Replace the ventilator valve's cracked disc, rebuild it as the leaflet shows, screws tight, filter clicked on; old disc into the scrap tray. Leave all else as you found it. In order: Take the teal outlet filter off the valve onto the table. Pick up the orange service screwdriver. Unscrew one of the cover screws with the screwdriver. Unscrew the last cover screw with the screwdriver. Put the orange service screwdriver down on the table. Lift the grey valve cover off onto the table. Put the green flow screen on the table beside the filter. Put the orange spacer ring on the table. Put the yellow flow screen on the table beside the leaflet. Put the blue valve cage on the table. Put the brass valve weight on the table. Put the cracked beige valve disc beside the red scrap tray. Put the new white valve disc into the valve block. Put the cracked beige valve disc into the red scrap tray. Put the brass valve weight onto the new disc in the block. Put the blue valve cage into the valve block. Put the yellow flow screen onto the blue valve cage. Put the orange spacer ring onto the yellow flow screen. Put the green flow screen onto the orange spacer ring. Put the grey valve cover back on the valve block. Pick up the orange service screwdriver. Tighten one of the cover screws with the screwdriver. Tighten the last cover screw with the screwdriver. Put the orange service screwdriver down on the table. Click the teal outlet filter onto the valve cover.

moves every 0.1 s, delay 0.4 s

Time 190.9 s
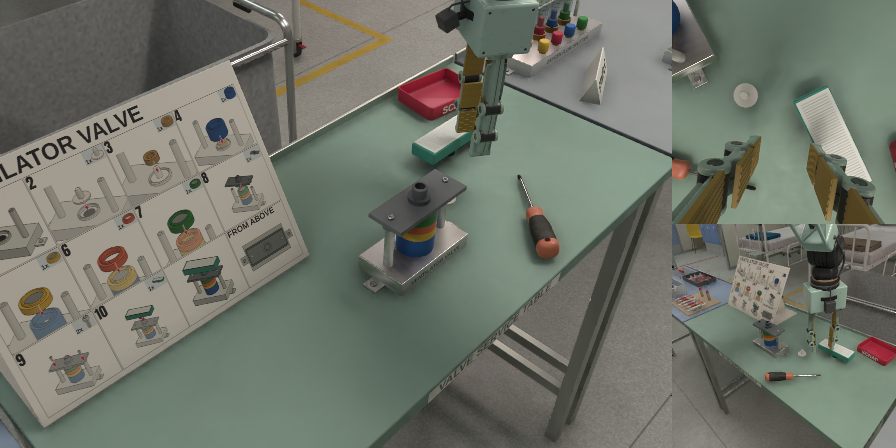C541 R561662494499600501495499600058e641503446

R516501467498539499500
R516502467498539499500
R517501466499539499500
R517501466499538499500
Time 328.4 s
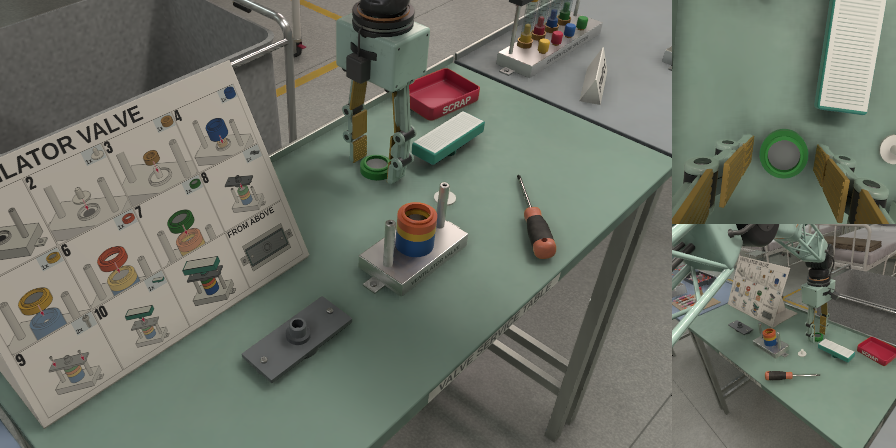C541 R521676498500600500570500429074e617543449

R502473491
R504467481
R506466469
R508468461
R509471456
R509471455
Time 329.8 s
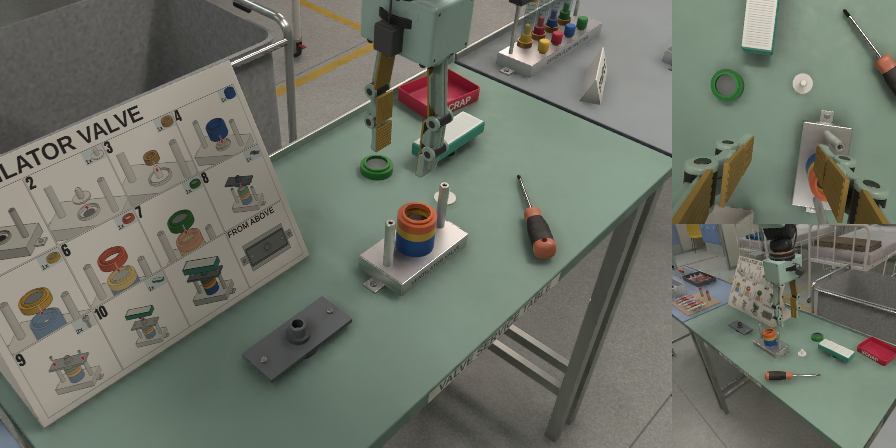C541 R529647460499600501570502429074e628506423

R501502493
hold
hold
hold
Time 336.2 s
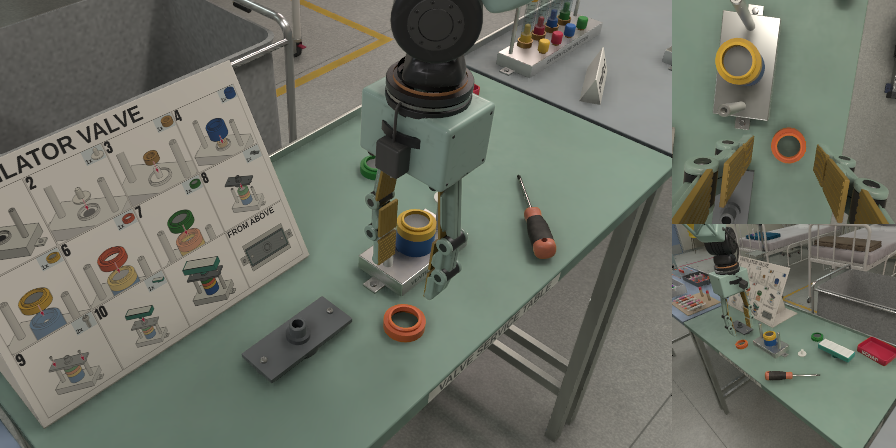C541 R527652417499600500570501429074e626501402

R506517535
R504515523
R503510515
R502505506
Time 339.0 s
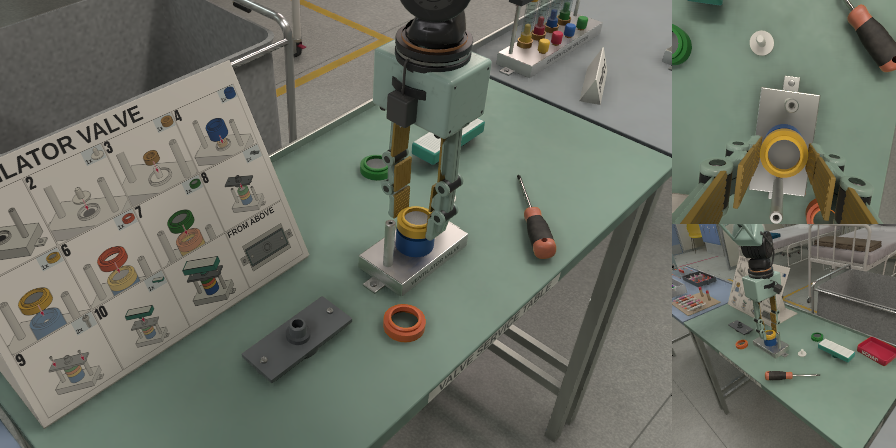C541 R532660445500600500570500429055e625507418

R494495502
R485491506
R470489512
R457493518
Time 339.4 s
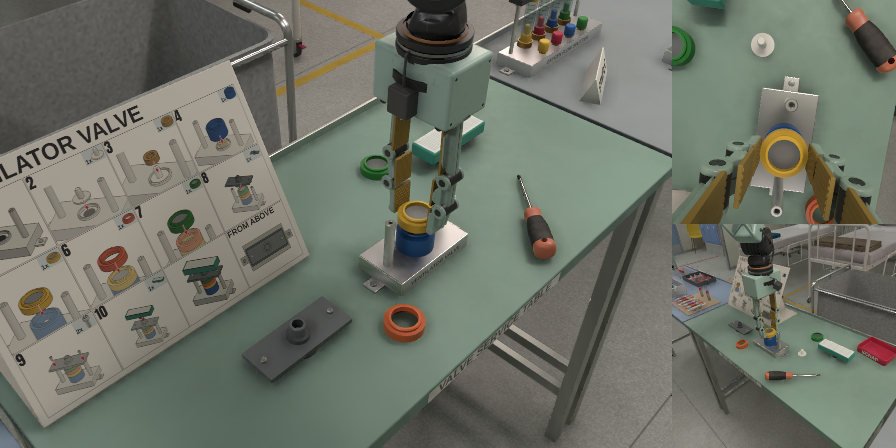C541 R532658445500600500570500429055e626507418

R451505520
R452519520
R459534517
R467542514
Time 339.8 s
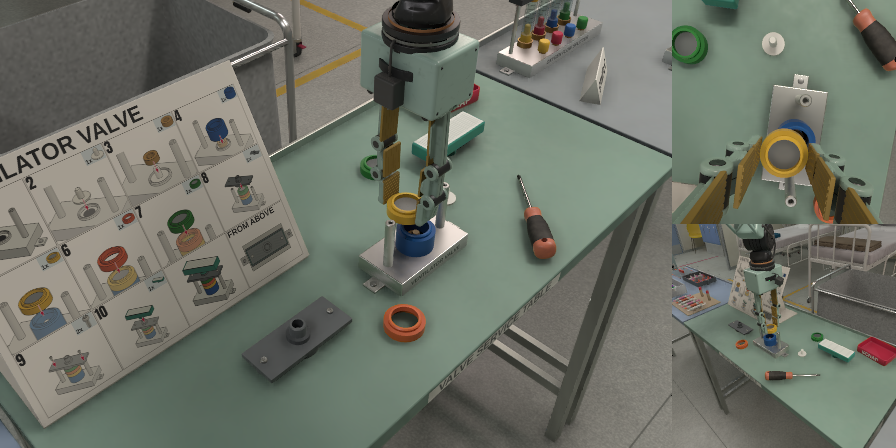C541 R524654448501600500570499429055e621515420

R478541510
R488534506
R495522502
R498515501
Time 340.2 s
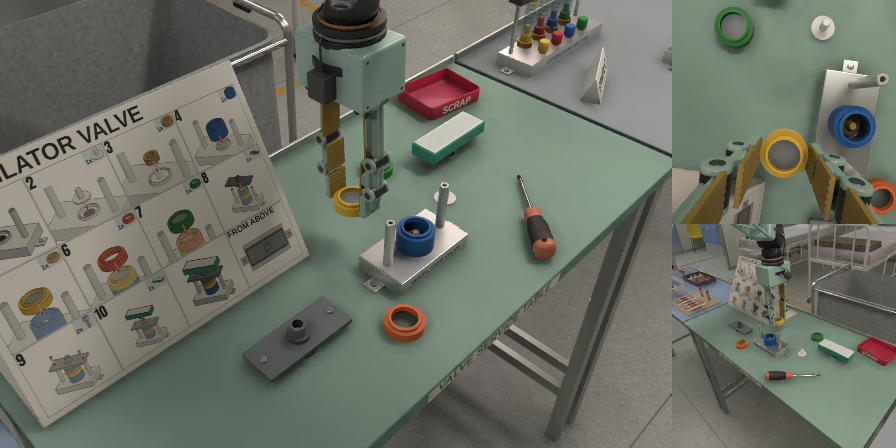C541 R506662455503600499570497429055e609539424

R500507500
hold
hold
hold
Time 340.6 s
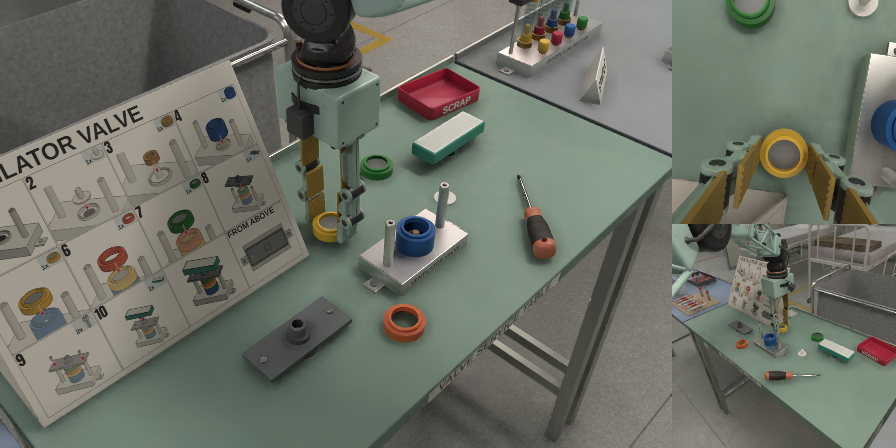C541 R501675457501600500570499429055e606547425

R500501500500500500519
hold
hold
hold
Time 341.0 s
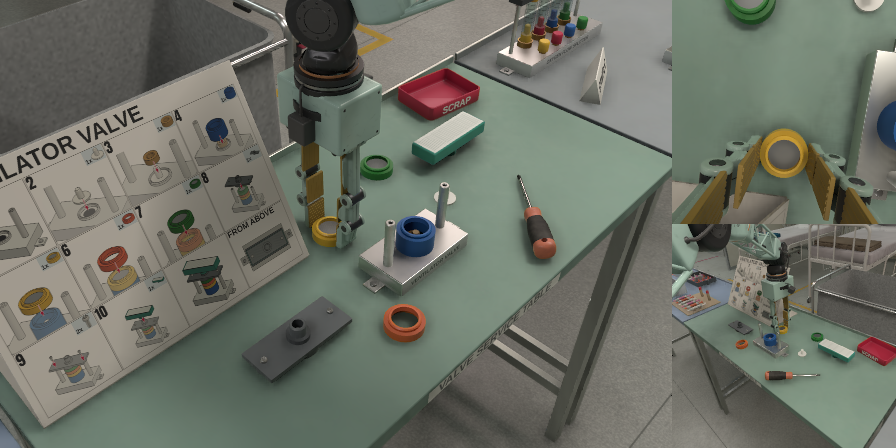C541 R501675457500600500570500429055e606547425

hold
hold
hold
hold
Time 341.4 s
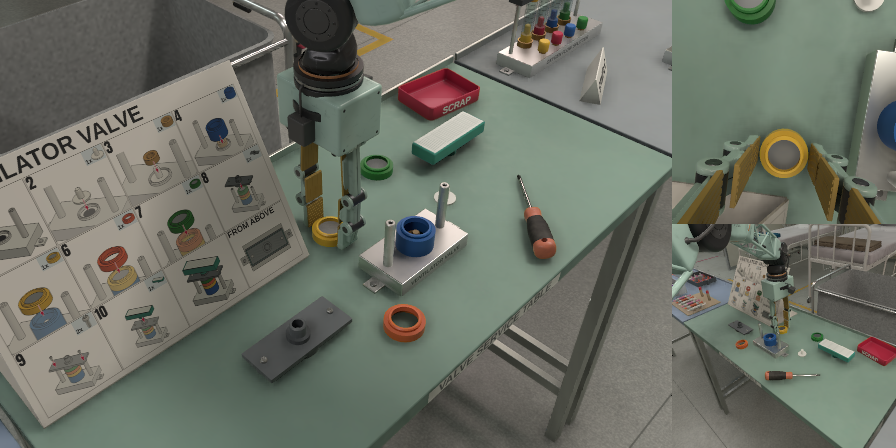C541 R501676457500600500570500429073e606547425

R500492500
R501483500
R506468498
R512458495
R520452492
R525453490
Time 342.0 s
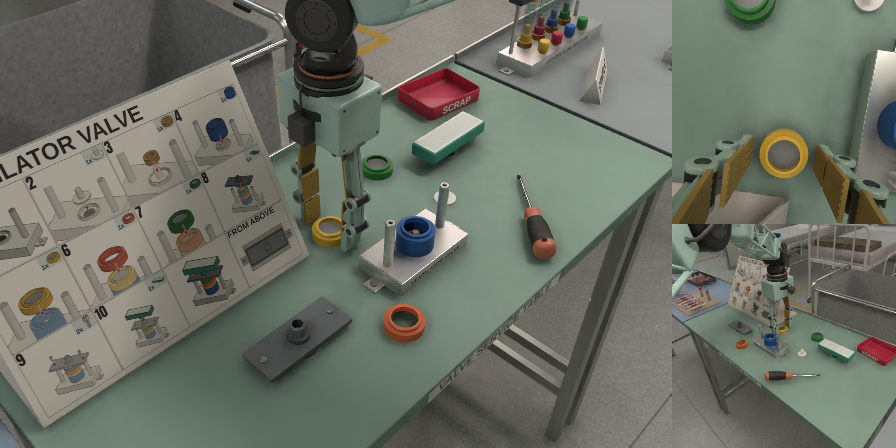C541 R501674457500600500570500429074e607545425

R528461489
R528471489
R532491487
R535509486
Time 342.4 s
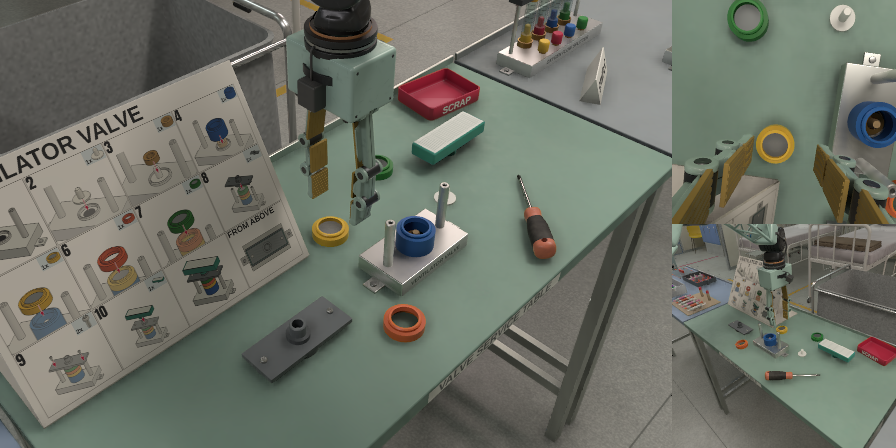C541 R507657455499600500570501429074e615526422

R535520485
R531522487
R523518491
R515511494
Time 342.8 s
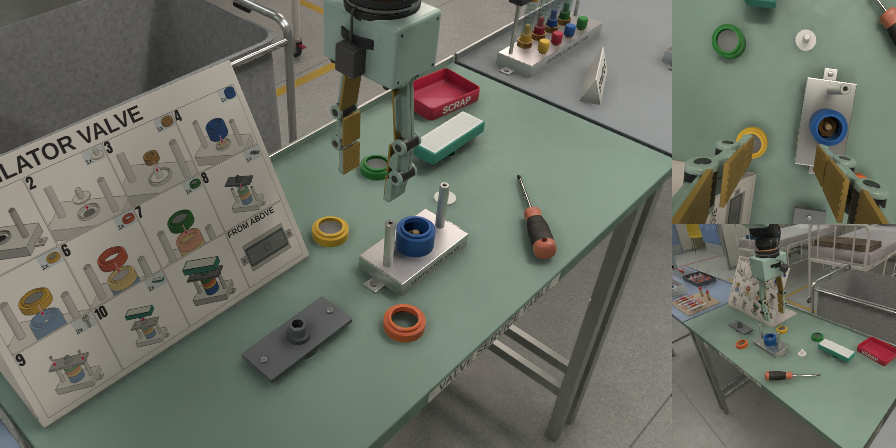C541 R520648450499600500570501429074e623511419

hold
R502501499
hold
hold
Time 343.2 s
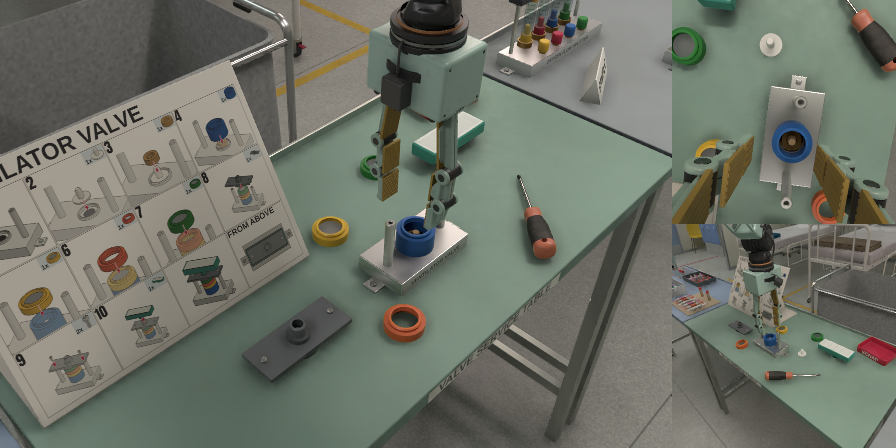C541 R531656446499600500570501429074e626506418

hold
R500506499
R500512499
R500521499
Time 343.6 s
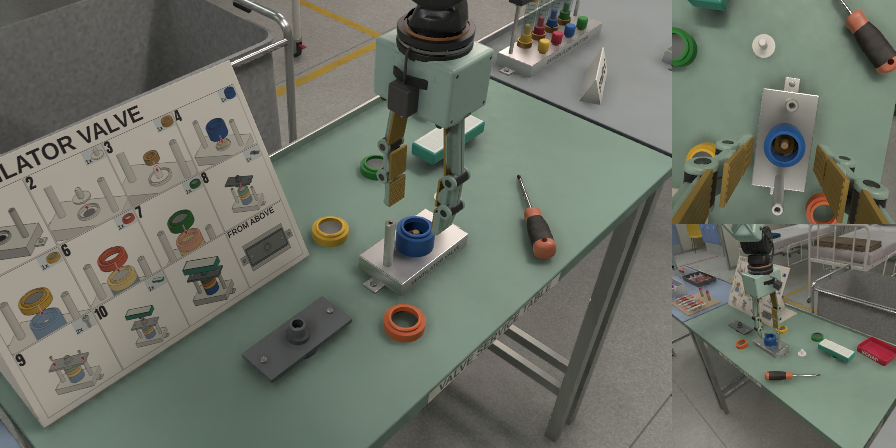C541 R532657445500600500570500429074e626506418

R501524500
R500521500
R500514500
R500505500
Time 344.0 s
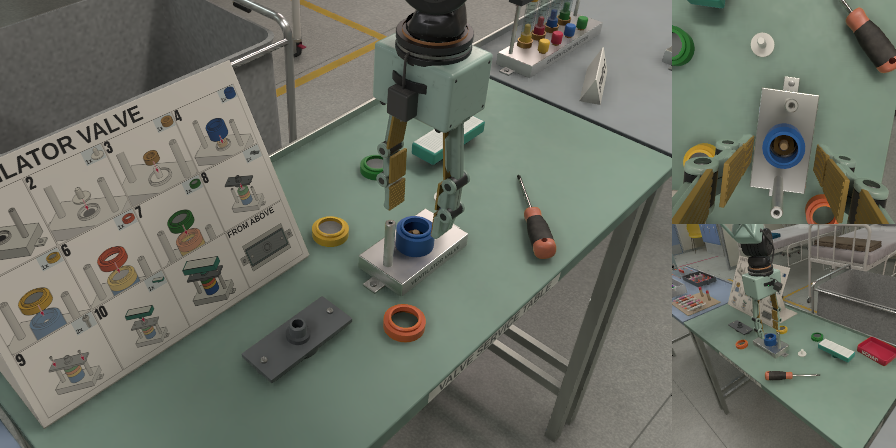C541 R532660445500600500570500429074e624509418

hold
hold
R500499500500500500460
R500500500500500500460
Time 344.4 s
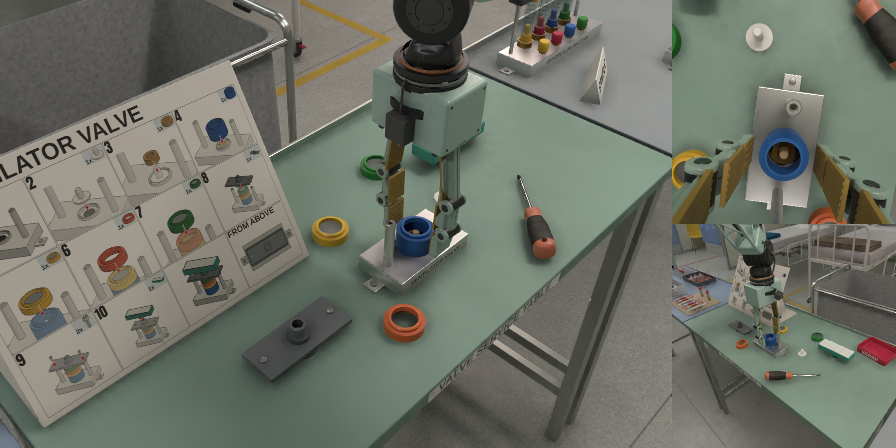C541 R532668445500600500570499429074e622512419

R500500500500500500460
hold
R499500500500500500460
R499500500500500500490
R500500500500500500490
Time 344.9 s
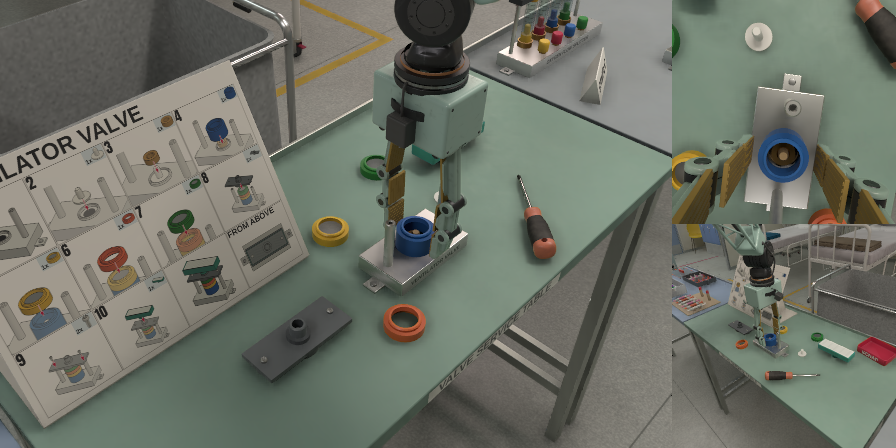C541 R532668445500600500570500429069e622512419

R501500500500500500490
R500500500
hold
hold
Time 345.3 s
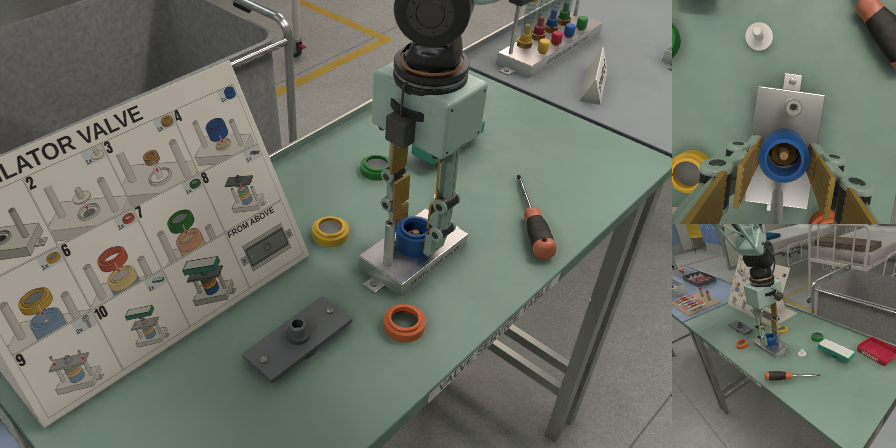C541 R532668445500600500570500429055e622512419

hold
hold
R500495500
R500488500
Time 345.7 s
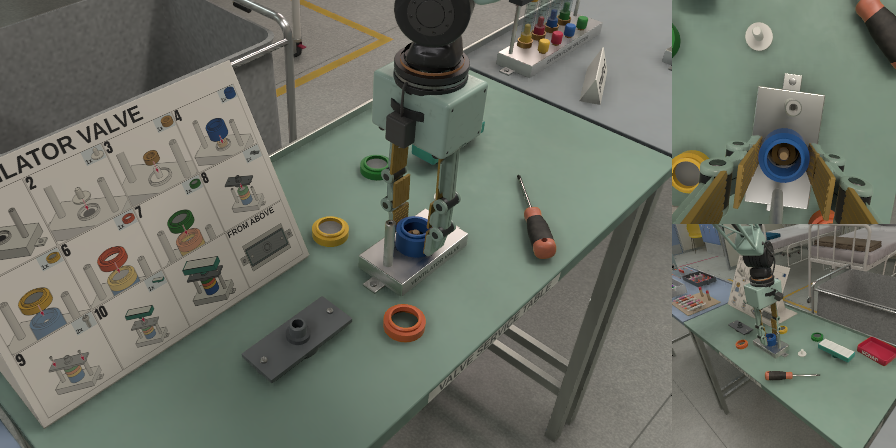C541 R532668445500600500570500429055e622512419

R500480500
R500476500
R501479500
R500485500
R500493500
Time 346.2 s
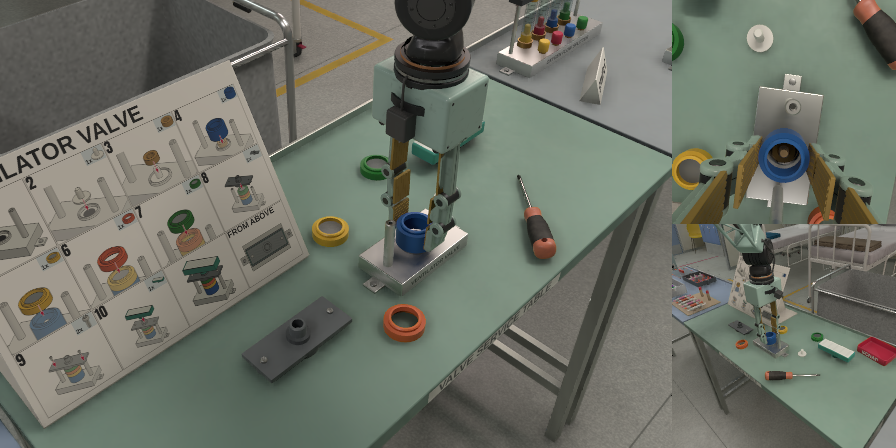C541 R532663445500600500570500429055e624509418

hold
hold
hold
R496500506
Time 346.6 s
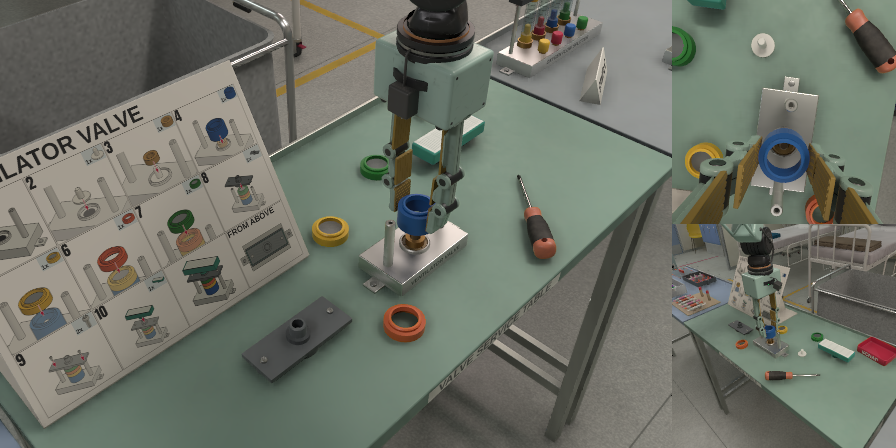C541 R532657445500600500570500429055e626506418

R491500514
R483503527
R477506536
R473513542
R473519542
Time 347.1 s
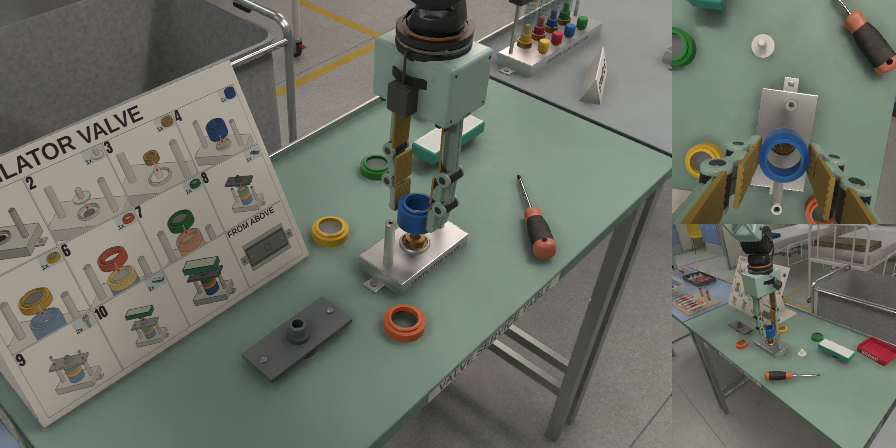C541 R531657446500600500570500429055e625508419

R475524540
R478526535
R485525523
R492523512
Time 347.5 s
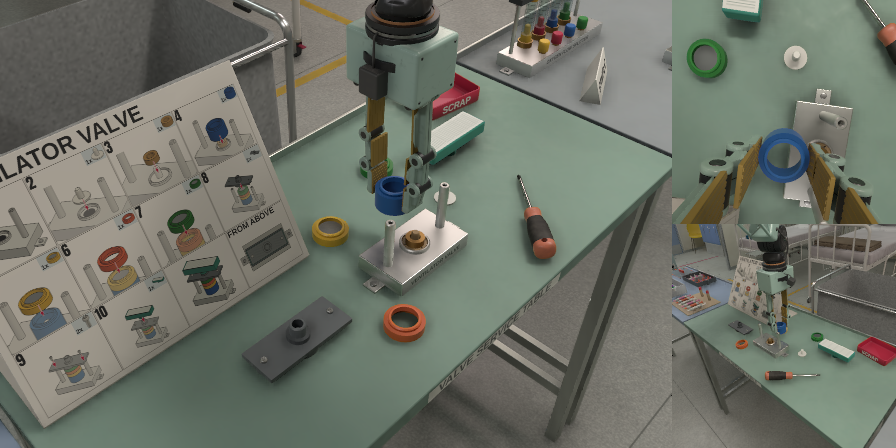C541 R522660461502600499570498429055e618523428

R497518504
R499512501
R500506499
hold
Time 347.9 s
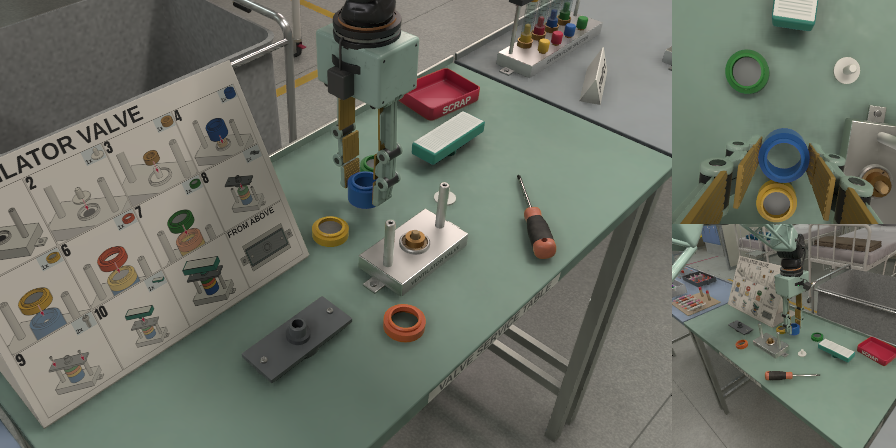C541 R514670473502600498570497429055e613538435

hold
hold
R500501500500500500519
hold
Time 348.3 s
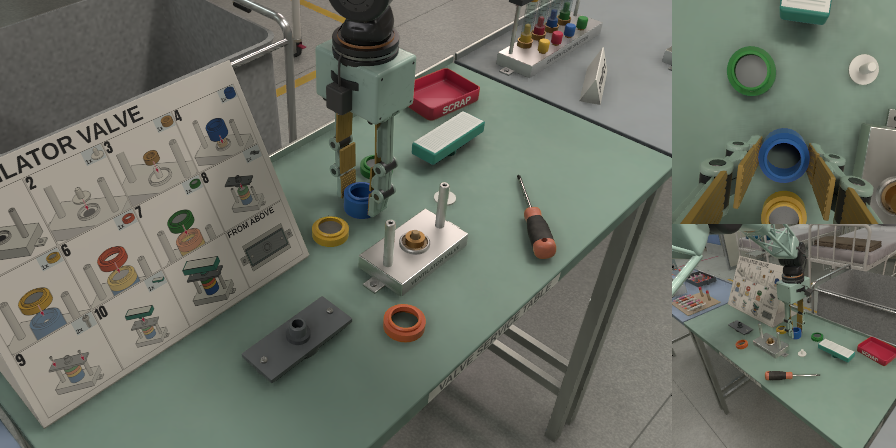C541 R514674473500600500570500429055e613538435

hold
hold
hold
hold
hold
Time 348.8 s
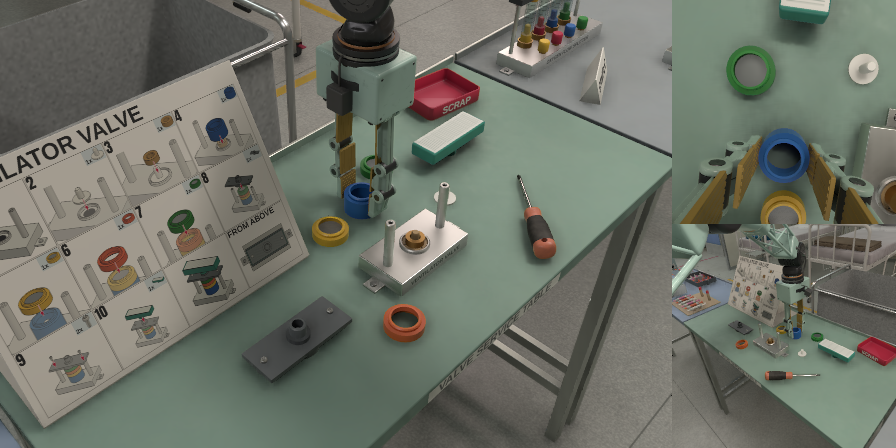C541 R514674473500600500570500429066e613538435

hold
R500492500
R501483500
R503472497
R506469491500500500474
R514475477
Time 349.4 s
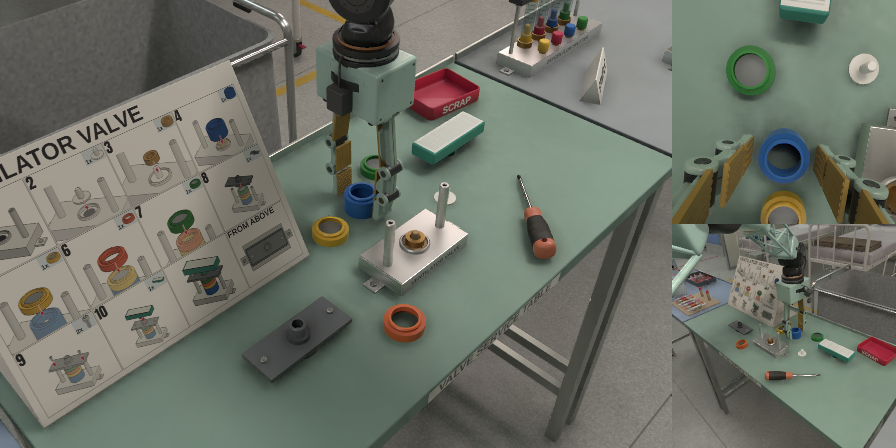C541 R514674473500600500570500429074e613538435

R522483465
R527491457
R529494455
R527498458
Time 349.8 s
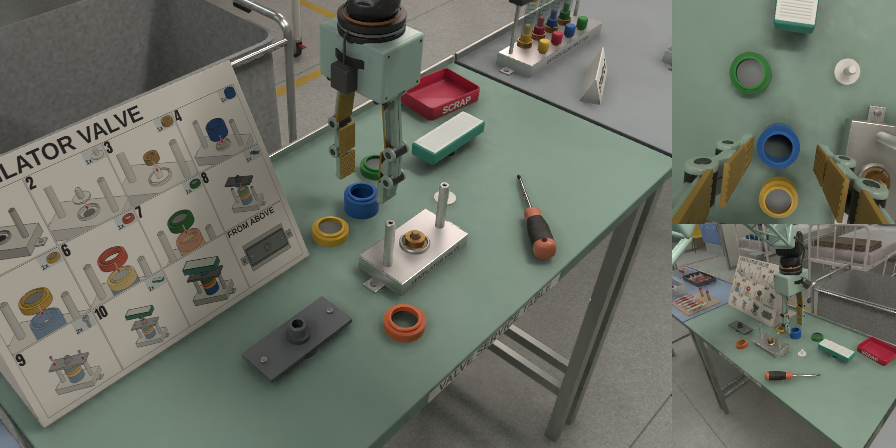C541 R517662469499600500570500429064e617527431

R522501466
R514505478
R508507488
R503506496
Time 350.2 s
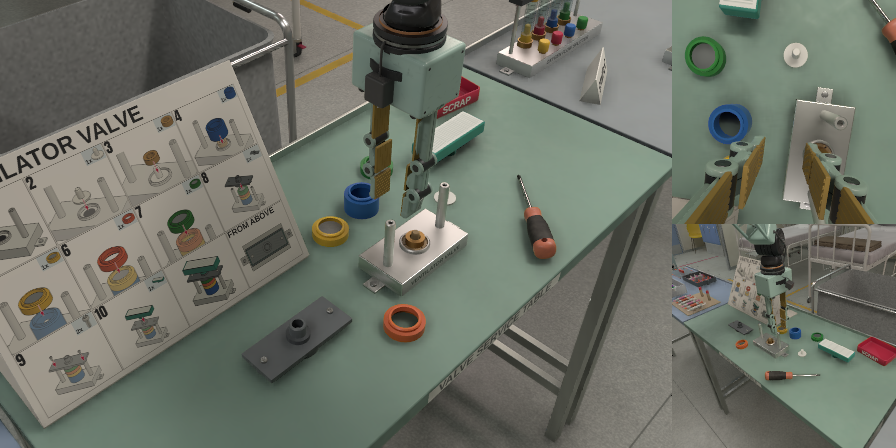C541 R528660451499600501570502429048e624511421

hold
R500500500
hold
hold
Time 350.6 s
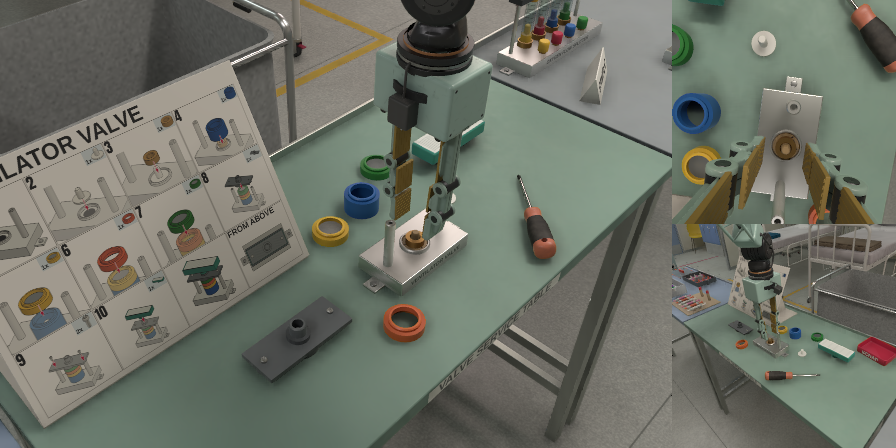C541 R532662445500600501570501429048e625508418

hold
R499507500
R499514499
R500517499
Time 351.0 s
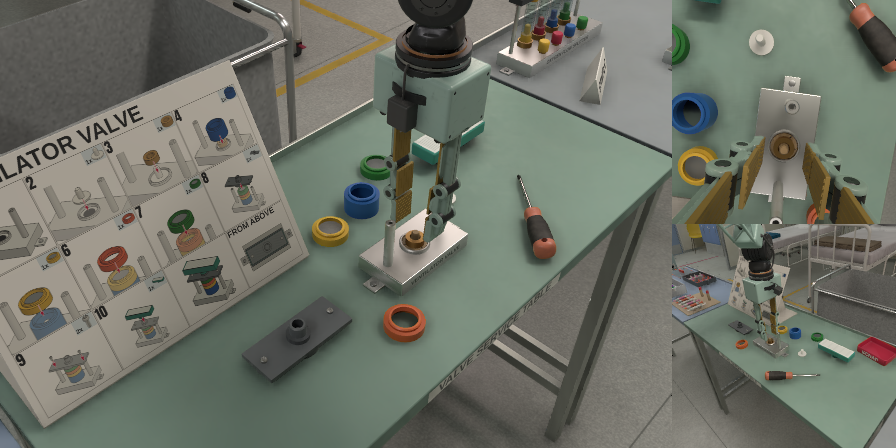C541 R532662445500600500570500429048e624509418

R500513500
R500507500
hold
hold
R500499500500500500460
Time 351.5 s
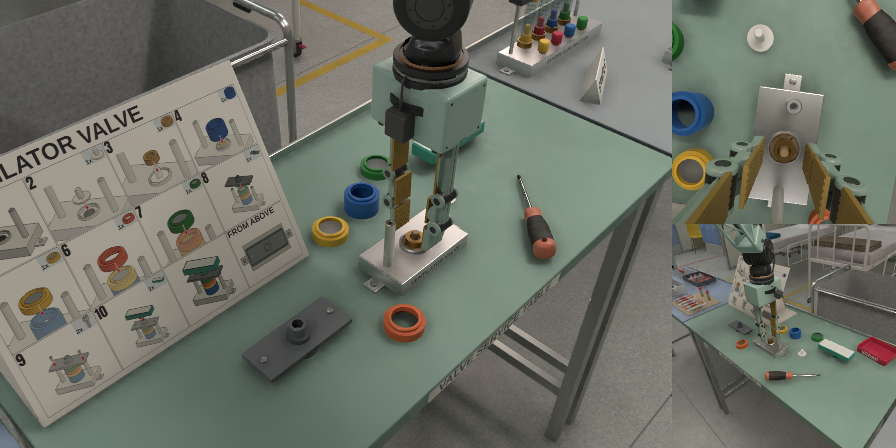C541 R532667445501600500570500429048e622512419

R500500500500500500460
R500500500500500500460
R500500500500500500464
hold
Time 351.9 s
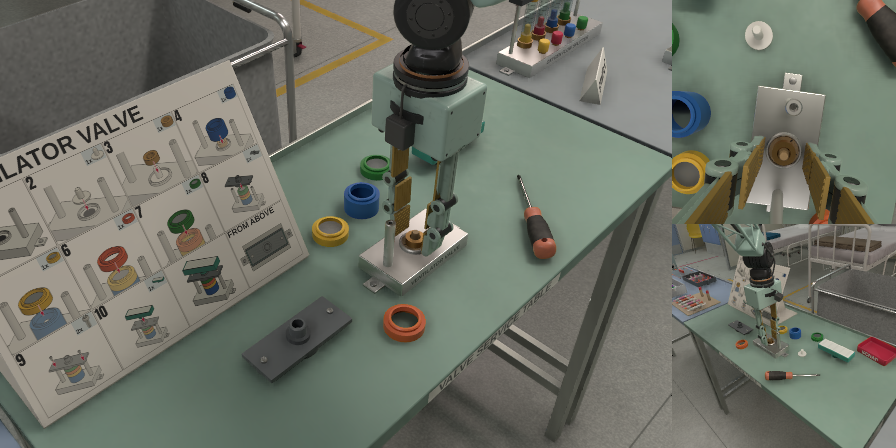C541 R532668445500600500570500429048e622512419

hold
hold
hold
R500495500
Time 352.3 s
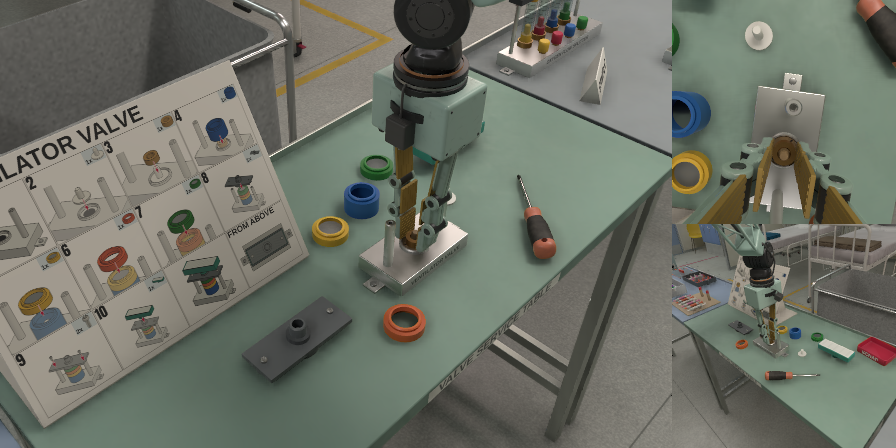C541 R532668445500600500570500429027e622512419

R500489500
R500481500
R500477500
R500480500
R500486500
R500494500
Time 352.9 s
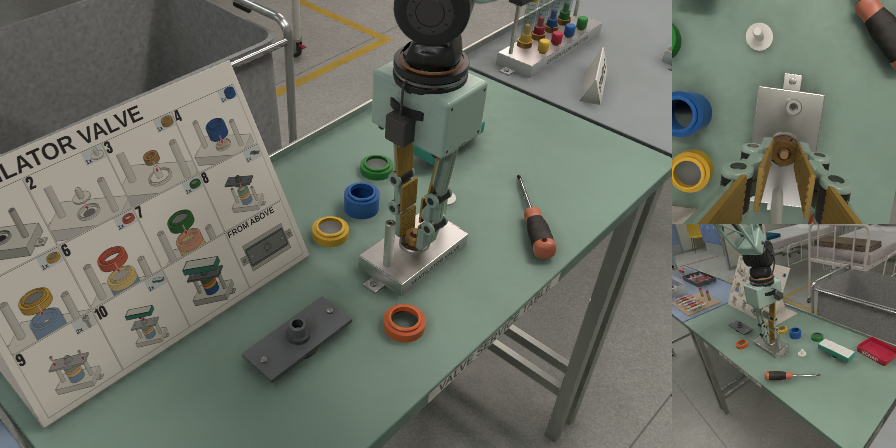C541 R532665445500600500570500429027e624510418

hold
hold
R500500500
hold
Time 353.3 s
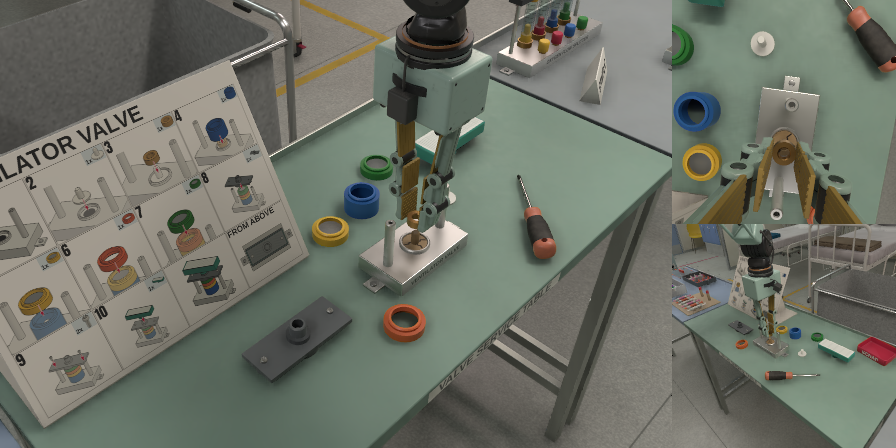C541 R532658445500600500570500429027e625507418

R504500496
R510501489
R520502479
R527504472
R531512468500500500500
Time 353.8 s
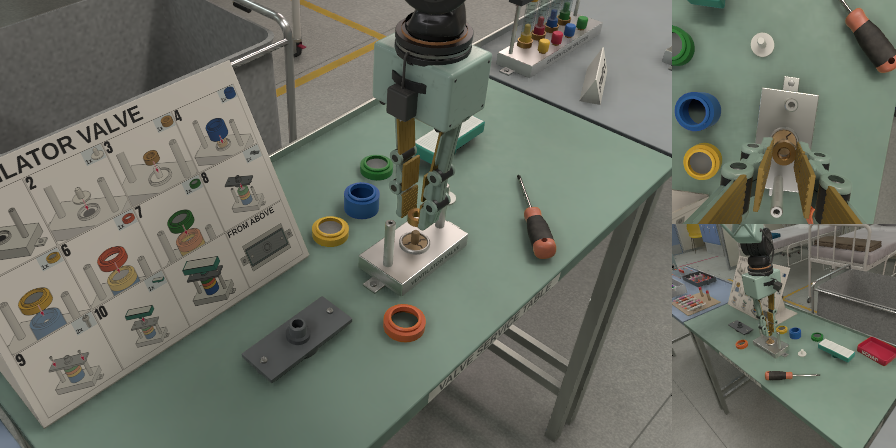C541 R532658445500600500570500429027e626507417

R531520468
R528526471
R524526476
R515523485
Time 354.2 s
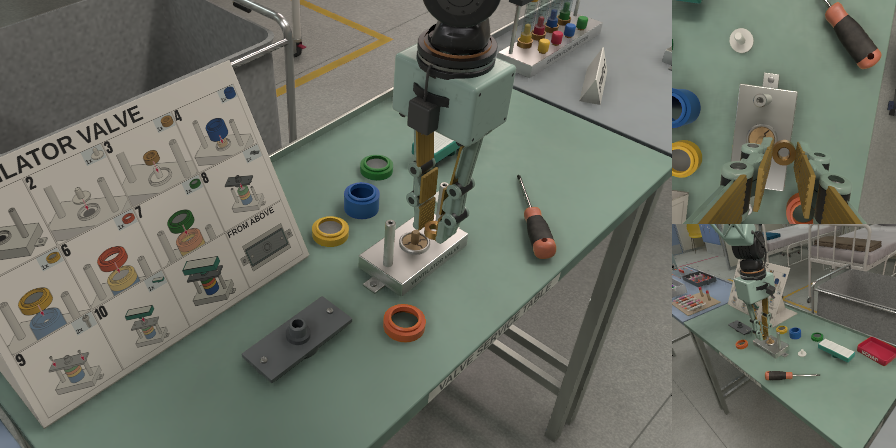C541 R541660436499600501570501429027e630499412

R507520493
R502515498
R500511500
R500505500
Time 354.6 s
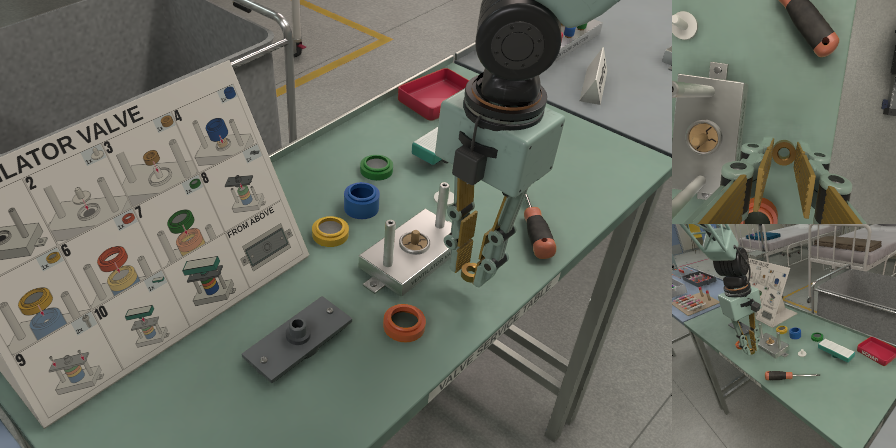C541 R552670425499600501570501429027e630498407

R500502500
hold
hold
R500501500500500500521
